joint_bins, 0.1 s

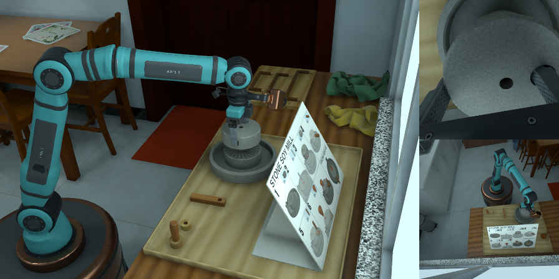R joints -26 16 84 -1 81 23, 740 333 924, 0 -1 -100, -6 100 -1, 94. Camera 1247 -832 1759, -39 73 -56, 90 43 -7

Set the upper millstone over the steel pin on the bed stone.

128 128 128 128 128 128 194
